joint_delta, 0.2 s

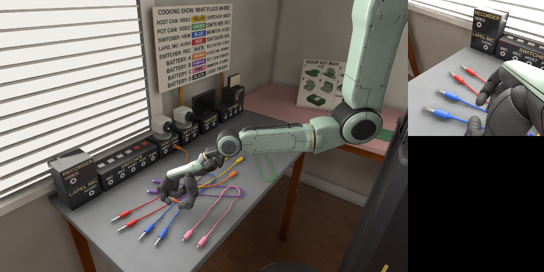R joints -27 -12 94 11 -39 25, 443 264 54, -6 45 -89, 99 10 -1, 10, tips 22 35 128, 23 77 130, 8 52 89, -14 49 80. Torso joints 825. Base. Camera 56 727 635, 46 -75 -48, -85 -52 1

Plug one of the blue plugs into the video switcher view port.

R498506481534514459501t500500500i500500500m500500500r500500500 B500500500
